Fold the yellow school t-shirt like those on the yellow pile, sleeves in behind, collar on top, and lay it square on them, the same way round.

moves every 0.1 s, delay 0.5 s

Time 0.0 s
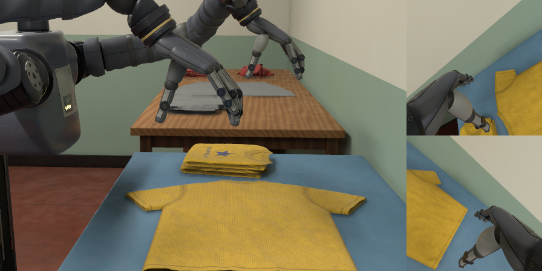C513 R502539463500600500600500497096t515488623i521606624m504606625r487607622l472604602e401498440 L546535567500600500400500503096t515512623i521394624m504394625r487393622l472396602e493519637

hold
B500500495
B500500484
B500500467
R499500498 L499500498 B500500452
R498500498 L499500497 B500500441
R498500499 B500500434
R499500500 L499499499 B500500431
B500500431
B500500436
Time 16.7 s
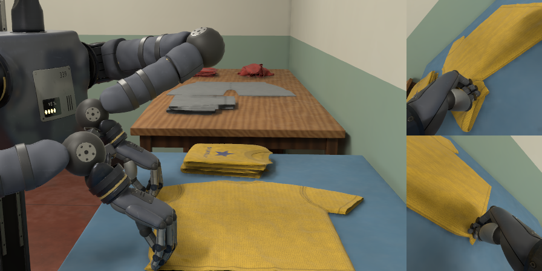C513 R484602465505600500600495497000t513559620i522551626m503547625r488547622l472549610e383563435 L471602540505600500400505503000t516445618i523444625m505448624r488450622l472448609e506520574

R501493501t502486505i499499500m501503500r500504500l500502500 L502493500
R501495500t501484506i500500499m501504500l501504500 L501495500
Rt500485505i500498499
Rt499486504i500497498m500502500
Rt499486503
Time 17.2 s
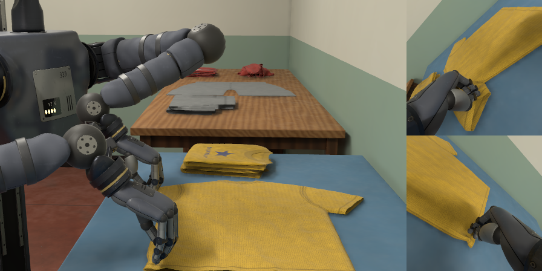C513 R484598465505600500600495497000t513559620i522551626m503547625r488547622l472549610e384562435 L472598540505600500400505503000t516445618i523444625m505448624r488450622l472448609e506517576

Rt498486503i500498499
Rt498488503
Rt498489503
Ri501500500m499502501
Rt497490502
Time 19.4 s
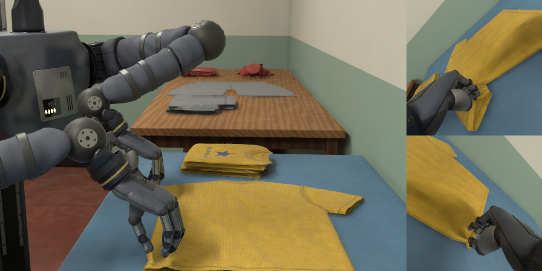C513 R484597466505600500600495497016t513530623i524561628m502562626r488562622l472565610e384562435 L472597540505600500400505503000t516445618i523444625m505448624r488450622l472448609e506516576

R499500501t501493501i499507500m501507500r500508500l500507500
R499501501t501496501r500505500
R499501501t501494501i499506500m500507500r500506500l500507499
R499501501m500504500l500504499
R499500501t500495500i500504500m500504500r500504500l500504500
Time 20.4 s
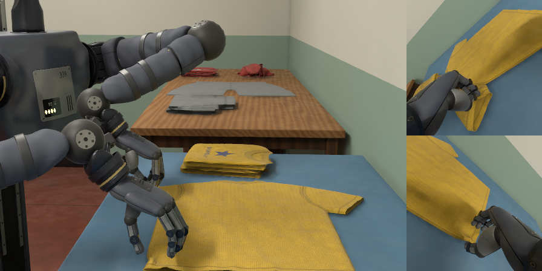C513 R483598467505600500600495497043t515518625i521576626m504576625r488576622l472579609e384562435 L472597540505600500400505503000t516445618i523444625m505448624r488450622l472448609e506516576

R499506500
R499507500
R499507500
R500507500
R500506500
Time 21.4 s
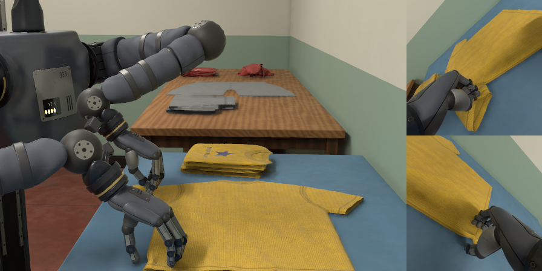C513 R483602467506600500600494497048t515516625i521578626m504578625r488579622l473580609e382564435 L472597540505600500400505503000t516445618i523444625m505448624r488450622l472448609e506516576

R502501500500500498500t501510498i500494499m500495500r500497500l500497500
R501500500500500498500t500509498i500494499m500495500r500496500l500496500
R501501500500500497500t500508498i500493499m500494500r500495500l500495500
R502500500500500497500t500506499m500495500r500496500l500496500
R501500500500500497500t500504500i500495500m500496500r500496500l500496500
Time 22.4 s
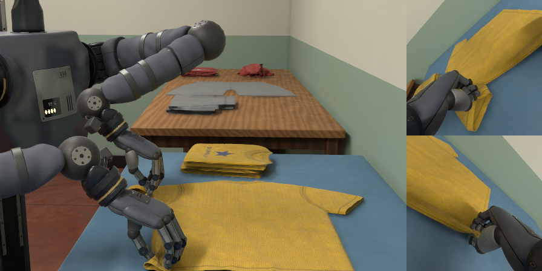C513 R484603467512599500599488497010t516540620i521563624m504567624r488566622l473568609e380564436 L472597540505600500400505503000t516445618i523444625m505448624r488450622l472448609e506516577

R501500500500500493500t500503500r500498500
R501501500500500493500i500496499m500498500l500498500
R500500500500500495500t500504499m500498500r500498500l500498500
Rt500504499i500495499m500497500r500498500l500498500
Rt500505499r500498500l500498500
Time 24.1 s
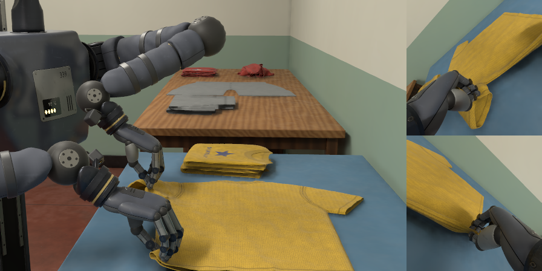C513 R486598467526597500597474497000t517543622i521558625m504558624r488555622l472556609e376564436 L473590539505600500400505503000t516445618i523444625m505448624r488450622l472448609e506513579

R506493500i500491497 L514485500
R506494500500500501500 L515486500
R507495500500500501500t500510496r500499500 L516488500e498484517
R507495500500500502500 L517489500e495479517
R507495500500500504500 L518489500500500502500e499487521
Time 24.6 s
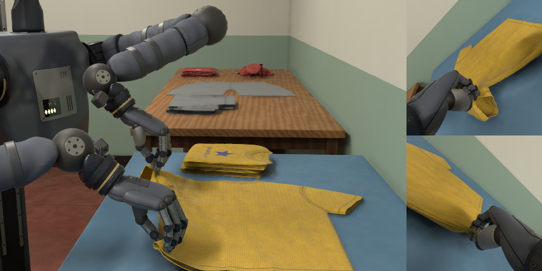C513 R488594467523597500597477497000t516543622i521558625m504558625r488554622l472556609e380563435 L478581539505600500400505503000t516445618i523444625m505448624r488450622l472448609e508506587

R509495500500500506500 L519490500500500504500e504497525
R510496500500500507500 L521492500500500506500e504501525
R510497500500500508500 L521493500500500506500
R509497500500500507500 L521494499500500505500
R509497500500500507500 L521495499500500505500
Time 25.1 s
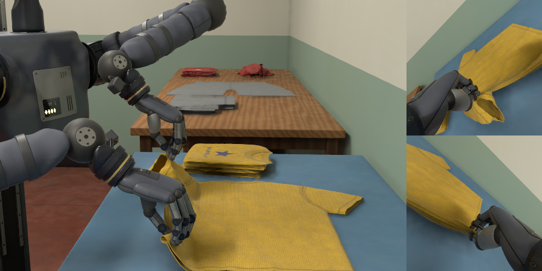C513 R491591467519598500598481497000t516543622i521558625m504558625r488553622l472555609e386564435 L486575539504600500400504503000t516445618i523444625m505448624r488450622l472448609e507499597

R509498500500500507500 L522497500500500506500
R510499500499500507500 L522498500499500506500e505513517
R510499500500500507500 L522500500499500506500r500501500e505514514
R510499500500500507500 L522501500500500505500
R509500500500500507500 L521502500500500505500
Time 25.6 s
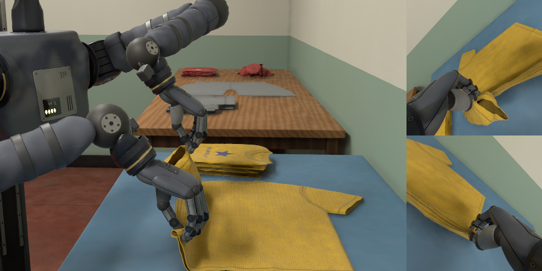C513 R497590467504600500600496497000t516543622i521558625m504558625r488553622l472555609e398563436 L499571539492600501400492503000t516445618i523444625m505449624r488450622l472448609e510501609

R509501500500500507500 L521504500500500506500
R510501500500500507500 L521505499500500506500
R509501500500500507500 L519505500500500505500
R505501500i499491497 L511503500
hold
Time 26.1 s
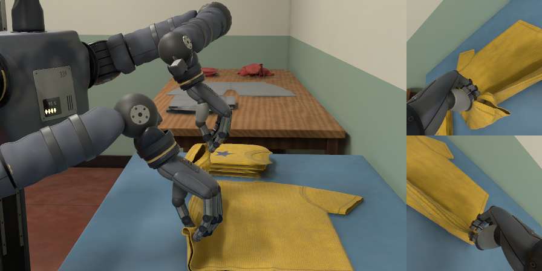C513 R501590467490600501600510497000t516543622i521558625m504557625r488553622l472555609e409562439 L510572538481598500402481503000t516445618i523444625m505449624r488451622l472448609e512506617

hold
Rl500499500
hold
hold
hold
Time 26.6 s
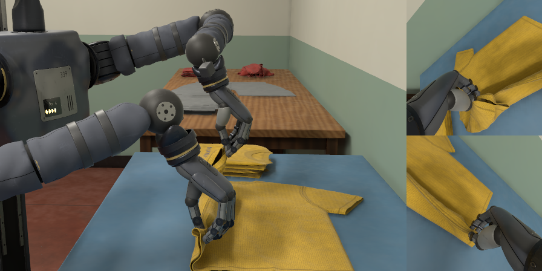C513 R504590467483598501598517497000t516543622i521558625m504557625r488553622l472555609e416560441 L517573538475597501403475503000t516445618i523444625m505449624r488451622l472448609e513510619

hold
hold
R504501499500500503500 L508504500500500503500
R508503499500500506500 L516508500500500505500
R509504501500500508500 L520510500500499506500
R509504501500500508500 L520511500500500506500
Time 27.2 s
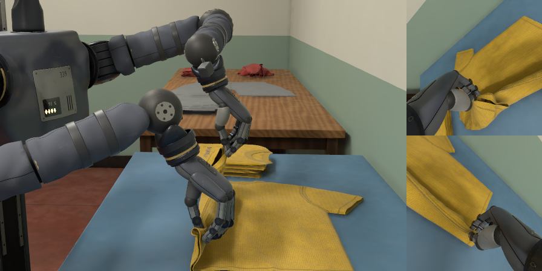C513 R504590467483599501599517497000t516543622i521558625m504557625r488553622l472555609e416560441 L516573538475597501403475503000t516445618i523444625m505449624r488451622l472448609e513510619

R508504499500500507500 L517512500500500506500
R507504499500500506500 L516512500500500505500
R506505500500500507500 L515513499500500505500
R506505500500500507500 L514515499500500506500
R506506500500500507500 L513516500500500506500e502509495
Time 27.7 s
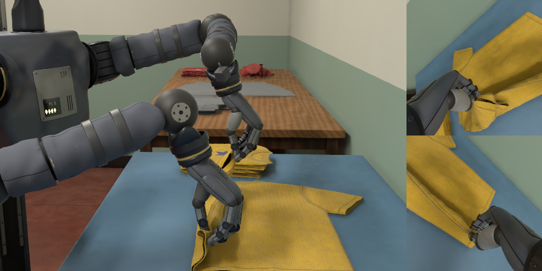C513 R508592467471596501596529497000t516543622i521558625m504557625r488553622l472555609e423559444 L524578538466594501406466503000t516445618i523444625m505449624r488451622l472448609e514514619

R506506500500500507500 L512516500500500505500e502509494
R505506500500500507500 L510516500500500505500e502509493
R504506500500500507500 L509518500500500505500
R504507500500500507500 L508518500500499505500
R504507500500500507500 L506518500500499505500
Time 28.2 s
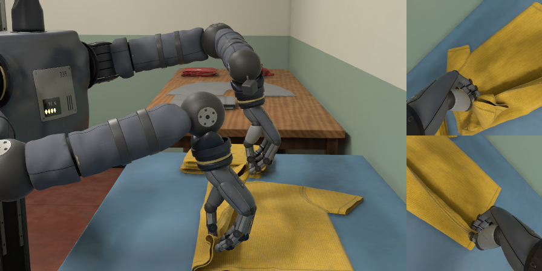C513 R511595466459591502591541497000t516543622i521558625m504557625r488553622l472555609e431557449 L532586538455590501411455503000t516445618i523444625m505449624r488451622l472448609e516520618

R502506501500500506500 L504517500500500505500
R501505501500500505500 L503515500500500505500l500501500
R501504500500500504500 L502510500500500503500
L501506500
L500502500500500501500
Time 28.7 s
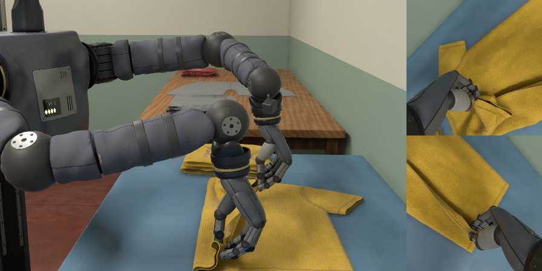C513 R512598466448585502585552497000t516543622i521558625m504557625r488553622l472555609e439555455 L536594538448585501415448502000t516445618i523444625m505449624r488451622l472448609e516526614

hold
R500500500 L499500500
hold
hold
hold
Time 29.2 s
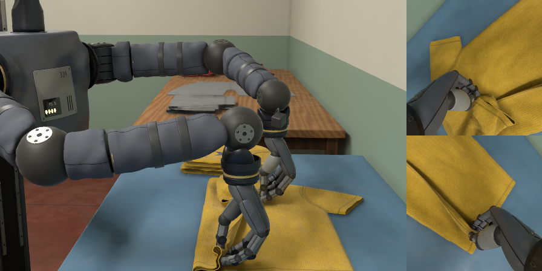C513 R513599466443582502582557498000t516543622i521558625m504557625r488553622l472555609e442555457 L537599538443582501418443502000t516444618i523444625m505449624r488451622l472449609e517530613

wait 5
R500500500500500498500t500509497 L498499501500500499500
R500500500500500494500t500508497i500492497 L495499501500500498500
R500500500500500491500t500504499i500494498m500498499r500501500l500502500 L493500501500500496500
R501500500500500489500t499496501i500500499m500502500r500506500l500506500 L492500501500500496500
R502499500499500489500t499490502i500503500m500504500r500508500l500507500e485504488 L493499501500500496500
R502500500499500489500t499489502i500504501m501504501r500508500l500508500 L496499501500500495500
R502500500500500489500t499490502i500506501m500505501r500506500l501506500 L498499500500500495500
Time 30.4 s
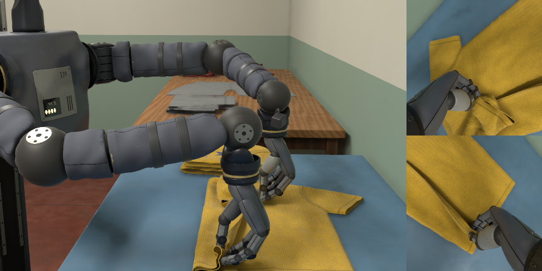C513 R513600467447584502584554498000t516543622i521558625m504557625r488553622l472555609e440556456 L535599538444583502417444503000t516444618i523446625m505449624r488451622l472449609e517529614

R502499500500500489500t500494500l501505500 L499499500500500495500t505479486i496521490
R502499499500500489500t500496500i500504500m500504500r500504500l500504500 L500499500500500495500t503487493i497516493m500505497r500498500l500498500
R503499499500500489500i500502500m500502500r500502500 L501499500500500495500t501506502i498506498m500497500r499493500l499495500
R503500500500500489500t500496500i500504500m500504500r500504500l500504500 L501499500500500495500t499521506i498496500m500491502r500489500l500490500
R503500500500500490500 L502498500500500494500i498496501m500491503r500492500l500493500e499492502
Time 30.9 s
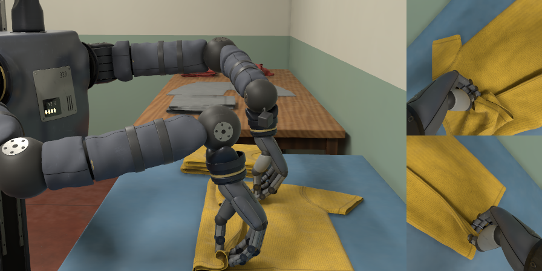C513 R515600466465594501594535497015t515532625i521562626m504562626r488562622l472564609e432559450 L533599538451587501413451503000t516444618i523446625m505449624r488451622l472449609e517528616

R503500499500500492500t500496500i500504500m500504500r500504500l500504500 L502498500500500494500t500523506i498492500m500489502r500492500l500492500
R505499500500500492500 L502498500500500494500t500513503i499496500m500494501r500497500l501496500
R506500500500500493500t500497500i500502500m500502500r500503500l500503500 L502498500500500494500t500509501i499493500m500493500r500494500l501493500
R506500499500500495500t500497500i500502500m500502500r500503500l500503500 L503497500499500494500t500504500i500496500m500496500r500497500
R507499499500500495500i500502500 L504497500500500495500t500506500i500495500m500495500r500495500l500494500
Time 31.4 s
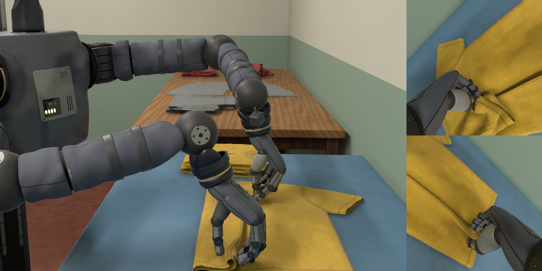C513 R517600466483599500598517497024t515527624i521566626m504567626r488567622l472569609e424563446 L534599538459591501409459503000t515448619i523444625m504448623r488443622l472442609e516526616

R508500500500500495500t500498500i500502500m500502500r500502500l500502500 L505496500500500495500
R508500500500500495500 L506495499500500494500t500505500i500496500m500496500r500496500l500496500
R509500500500500496500t500498500i500502500m500502500r500502500l500502500 L508494499500500494500i500496500m500496500r500496500l500497500
R509500499500500496500l500501500 L508493499500500494500t500503500r500496500l500497500
R510499499500500497500t500498500i500502500m500502500l500502500 L508492499500500494500t500503500i500497500m500497500r500497500l500497500
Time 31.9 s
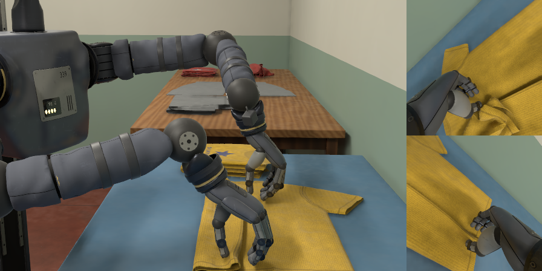C513 R521599466497600500600503497033t515522624i521571626m504571626r488572622l472574609e422565446 L536598538471596501404471503021t515471624i521435625m504435625r488435622l473432609e516524617

R509499499500500498500 L505491499500500494500r500498500
R508498499t501498500i500502500m500502500r500501500l500502500 L503491499500500495500t500503500i500498500m500498500r500498500l500498500
R507498499500500499500 L500491499500500495500
R507496499t500498500i500502500m500502500r500502500 L497490498500499495500i500498500m500498500r500498500l500498500
R507493498l500501500 L495488498500499496500r500499500
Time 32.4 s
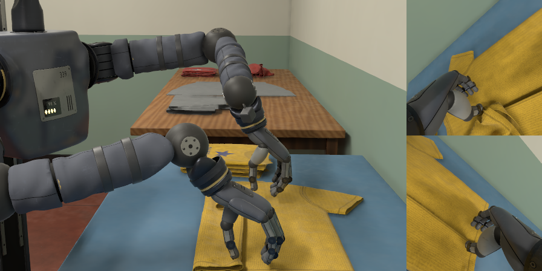C513 R526600465504600500600496497038t514520624i521573626m504573626r488574622l472576609e423566447 L540594538481598501402481503032t515476624i521430625m504430625r488429622l473427609e516522616

R507490497t500498500r500502500l500502500 L493487498500498496500t500501500r500499500
R507488496 L491487498500498496500l500499500e498489496
R506488496i500501500m500501500 L490487498500497496500t500501500i500499500m500499500r500499500
R505488496 L489487497500497497500
R505488498t500499500r500501500 L489489497500497497500
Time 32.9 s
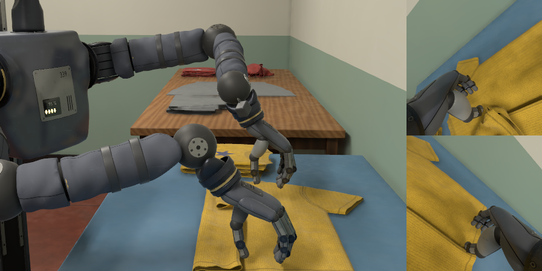C513 R530598465505600500600495497043t515518624i521576626m504576626r488576622l472578609e426565449 L541590537490599500401490502037t515479624i521427625m504427625r487426622l472425609e515519616

R506489498 L489492498500497497500
R506489499 L489496498500497497500
R506489499 L488498498500498497500
R506489498i500501500m500501500l500501500 L486499498500498497500
R506487498 L484500497501497498500
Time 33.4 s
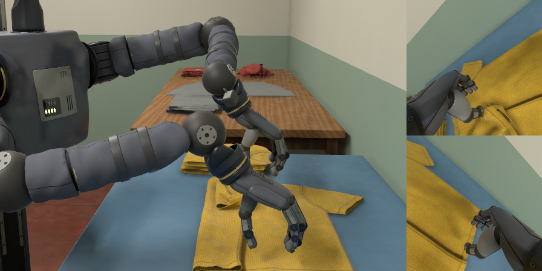C513 R533592463505600500600495497045t515517624i521577626m504577626r487577622l472580609e430561449 L536582536497600500400497497039t514480624i521426625m504426625r487425622l472424609e514514614

R506487499 L483500497501497498500
R505489499 L483500497501497497500
R505490499t500499500r500501500 L483500498500497497500e498495489
R504490499 L484500498500498498500
R503491499 L485500498500498498500
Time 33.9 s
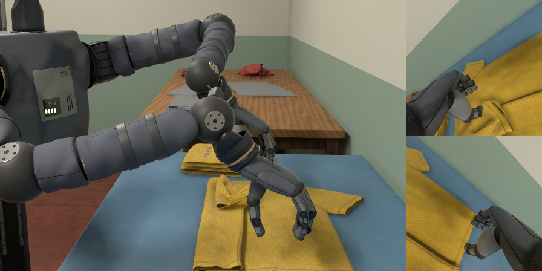C513 R537585462505600500600495497047t515516624i521578626m504578626r487578622l472580609e433558451 L528581534503600500400503492039t514480624i521426625m504426625r487425622l472424609e514513609

R503493500 L488500499
R502496500 L491500499501499499500
R501498500
hold
hold
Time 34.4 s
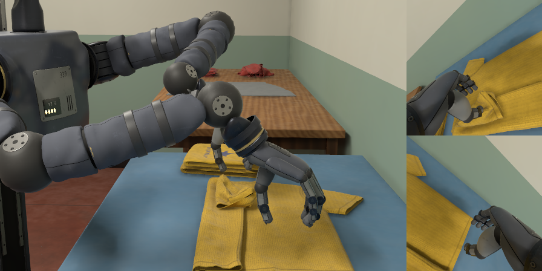C513 R539580461505600500600495497048t515515624i521578626m504578626r487579622l472580609e436555452 L520581533508600501401508487039t514480624i521426625m504426625r487425622l472424609e513511603

L499505500500501501500
L498509500500503501500t501499500i500501500r500501500
L497512500500505500500t501500500m500501500
L497513500500506500500m499500500l500501500
L497515500500506501500t500495500i500502500m500501500
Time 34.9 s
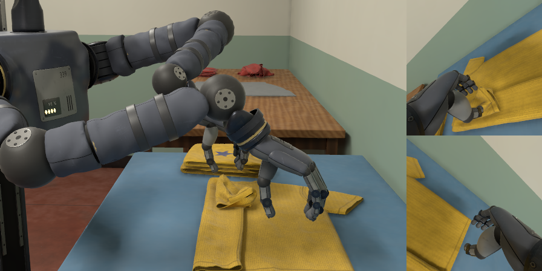C513 R540578461505600500600495497048t515515624i521578626m504578626r487579622l472580609e437554452 L517581533509600502401509486039t514480624i521426625m504426625r487425622l472424609e513511601

L496516500499506501500t500501500i499500500r500501500
L496515500499506501500t500496500i500503500m500502500e501505501
L497514499500505500500t500502500i499500500m500501500
L498512499500503500500i501500500
L498512500500502500500i500499500
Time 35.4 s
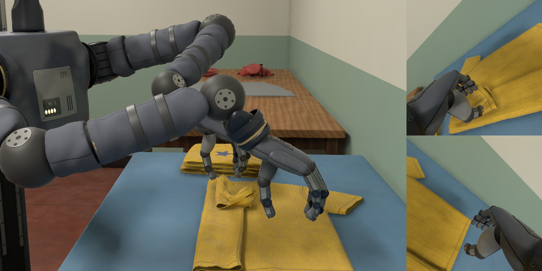C513 R540578461505600500600495497048t515515624i521578626m504578626r487579622l472580609e437554452 L516586533508600501401508494038t515480624i521427625m504426625r487426622l472424609e514515602

L499510501
L498508500
L499507500
L500507500
L500506500
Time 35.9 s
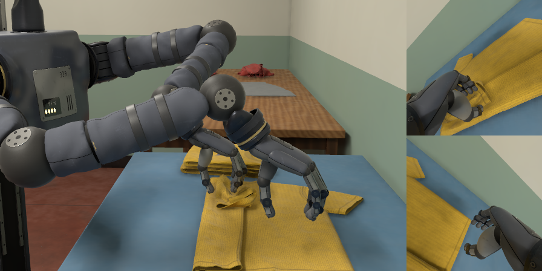C513 R540578461505600500600495497048t515515624i521578626m504578626r487579622l472580609e437554452 L514595532507600500400507502036t515479624i521428625m504428625r487427622l472424609e515518602

L499505500
L499504500
L499503500t500497500i500502500m500503500r500503500l500503500
L500501500500501499500t500495500i500503500m500501500r500506500l500506500
L501500500500501498500t501489498i500506499m500503499l500506500
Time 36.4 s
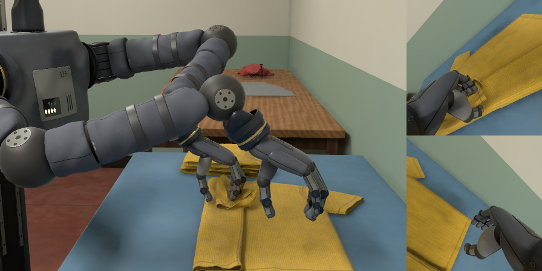C513 R540578461505600500600495497048t515515624i521578626m504578626r487579622l472580609e437554452 L514599533508600500400508503037t515479624i521428625m504428625r487427622l472424609e515521601

L501499500500500497500t501484496i500509498m500505499r500505500l500505500
L500499500500500496500t501486496i500508498l500504500
L500500500500500496500i500506499m500504499r500503500l500503500
L501500500500500496500t500495499i500504499m500504499r500504500l500504500
L501500501500500497500i500503500m500503500
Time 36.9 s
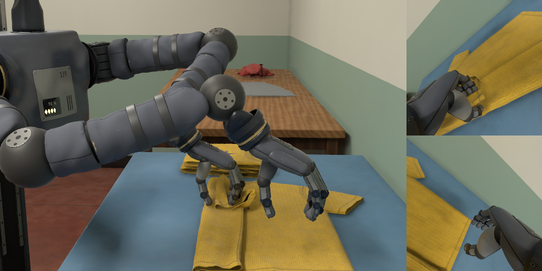C513 R540578461505600500600495497048t515515624i521578626m504578626r487579622l472580609e437554452 L514600532508600500400508503031t515476624i521430625m504429625r487431622l472429609e515522601

L500500500500500497500t500497500i500503500m500503500r500503500l500503500
L500500500500500495500t500497500i500503500m500502500r500502500l500502500e498498492
L500500500500500493500t500497500i500503500m500503500r500503500l500503500e498498490
L500500500500500493500t500497500i500503500m500503500r500503500
L500501500500500494500t500496499i500504499m500503500r500503500l500503500
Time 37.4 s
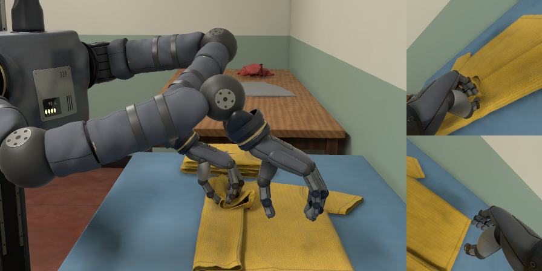C513 R540578461505600500600495497048t515515624i521578626m504578626r487579622l472580609e437554452 L515600533516599500401516503006t516460620i521440623m504436624r488437622l472435609e515522599

L500501500500500496500t500495499i500505499m500503500r500503500l500503500
Lm500503500
Lt500494498r500502500l501502500
Lt500493498i499506498m500503499r500502500l501502500
Li499507498m500503499r500502500l500502500
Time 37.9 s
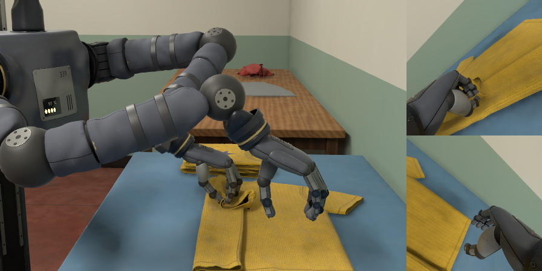C513 R540578461505600500600495497048t515515624i521578626m504578626r487579622l472580609e437554452 L515600532526596499404526503001t516458621i521443624m504440624r488441622l472439609e514522594

Lm500503499
Lm500504499r500502500l500502500
Lt501492497i500508497
L501497501499499500500
L501494501499499501500r500501500
L501490501500498502500
L502488502500498503500l500501500
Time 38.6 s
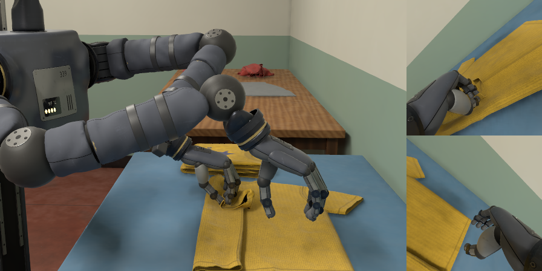C513 R540578461505600500600495497048t515515624i521578626m504578626r487579622l472580609e437554452 L515600532528596500404528503000t516457622i521443625m504443624r487446622l472444609e514522594

L504487503500497504500
L504488504500496504500
L504488503500496504500e499489507
L505488503500496505500m501503499e499491508
L506489504500495506500e501494513
L508489506500494506500t500491497e501495513
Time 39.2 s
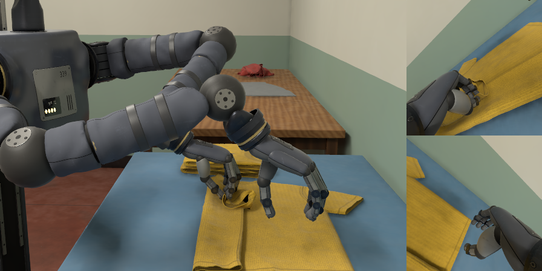C513 R540578461505600500600495497048t515515624i521578626m504578626r487579622l472580609e437554452 L516596533524597500403524500000t517457622i521443625m504444624r487447622l472445609e514519597

L511489508499493507500m500503499e501495516
L513490509498492508500
R500500500 L515491511498491509500i499509498r500501500
L516491511498491510500i499509497
L517493511498490509500m500504498
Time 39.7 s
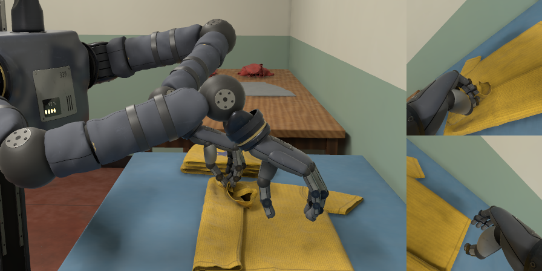C513 R540578461505600500600495497048t515515624i521578626m504578626r487579622l472580609e437554452 L519590535515599501401515492000t517457622i521443625m504444625r487447622l472446609e514515603

L516496511498490509500t500490496i499509497r500501500l500501500
L515499510498491509500
L515502510497491508500
L516505511496491508500
L516507511496491508500
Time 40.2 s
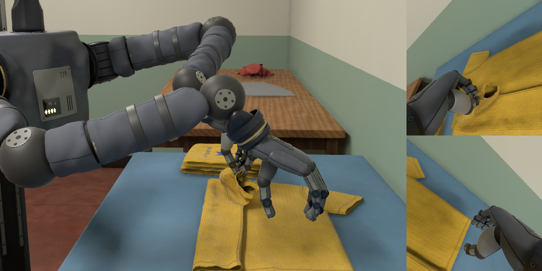C513 R540578461505600500600495497048t515515624i521578626m504578626r487579622l472580609e437554452 L526585540498600499403498476000t516457622i521443625m504444625r487448622l472446609e515515612

L516508511496491508500m500504499e500506510
L515510510496491508500
L512510508496492507500
L510510507496493506500t501490497r500501500l500501500
L508509506496493505500t501492497i500508497
